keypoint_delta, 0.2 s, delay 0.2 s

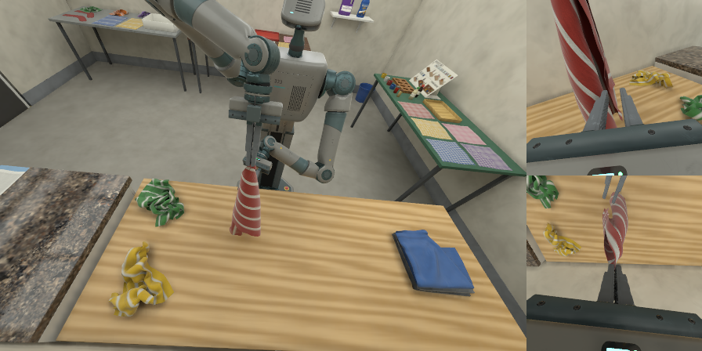R 8 410 384, -2 93 -37, 99 -4 -15, 3. L -11 700 483, -39 26 -88, -91 0 40, 25. Base. Camera 1752, 8 77 63, 99 -11 0

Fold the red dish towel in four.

R500500500495500501504500499 L496501494501500499501500499 B500500500
